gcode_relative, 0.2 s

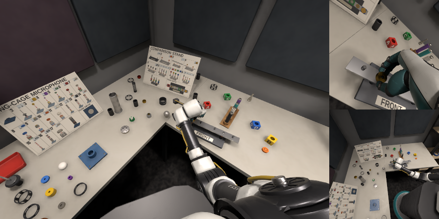R 501 -350 82, 1 1 -100, 61 -79 0, 20, tips 15 30 124, 24 64 126, 6 65 126, -10 43 56, -22 42 51. Base. Head -18 48. Camera 68 -27 736, 63 -21 -75, -31 -95 0

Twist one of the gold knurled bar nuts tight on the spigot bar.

G91 G1 X0.4 Y-0.2 Z-0.3 A0.3 B-0.1 C-22.5 S5.3
